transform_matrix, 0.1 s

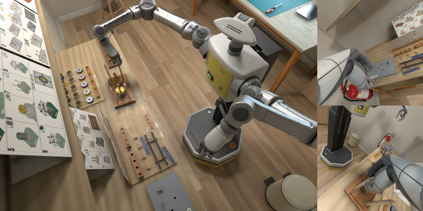R 581 -499 1035, 0 0 -100, -21 98 0, 18, tips 16 34 134, 26 68 136, 7 68 135, -11 44 71. L 425 360 1255, 0 0 -100, -96 -27 0, 35, tips 14 -25 134, 26 -77 136, 7 -77 135, -11 -43 71. Base. Camera 659 554 2061, -15 -50 -85, -90 42 -8
right matrix: -0.978 -0.208 0.001 0.581 -0.208 0.978 0.002 -0.499 -0.002 0.002 -1.000 1.035; gripper: 0.018; thumb: 0.016 0.034 0.134; index: 0.026 0.068 0.136; middle: 0.007 0.068 0.135; ring: -0.011 0.044 0.071
left matrix: 0.265 -0.964 0.004 0.425 -0.964 -0.265 -0.002 0.360 0.003 -0.003 -1.000 1.255; gripper: 0.035; thumb: 0.014 -0.025 0.134; index: 0.026 -0.077 0.136; middle: 0.007 -0.077 0.135; ring: -0.011 -0.043 0.071
base: 0.000 0.000 0.000

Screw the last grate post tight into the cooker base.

right matrix: -0.982 -0.191 0.000 0.582 -0.191 0.982 0.003 -0.499 -0.001 0.003 -1.000 1.035; gripper: 0.010; thumb: 0.016 0.037 0.134; index: 0.026 0.061 0.135; middle: 0.007 0.064 0.135
left matrix: 0.265 -0.964 0.003 0.426 -0.964 -0.265 -0.003 0.360 0.004 -0.002 -1.000 1.255; index: 0.026 -0.076 0.136
